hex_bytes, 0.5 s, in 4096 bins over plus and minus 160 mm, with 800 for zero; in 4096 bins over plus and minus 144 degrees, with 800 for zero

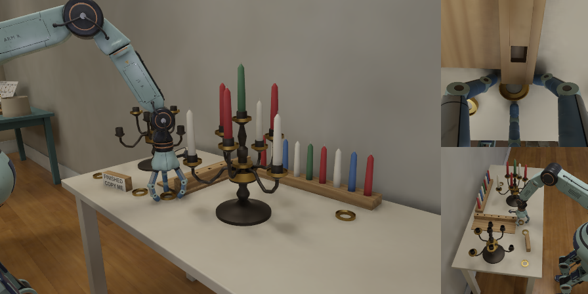R -189 438 1037, 0 100 -1, 28 -1 -96, 67, tips 0 -41 146, 36 21 147, -36 20 146. Base. Camera 1172, -1 26 96, 100 3 0

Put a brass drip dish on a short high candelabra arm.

7F87FE8048008008009A68008527FB7C67DB8088447DD7FF800800800
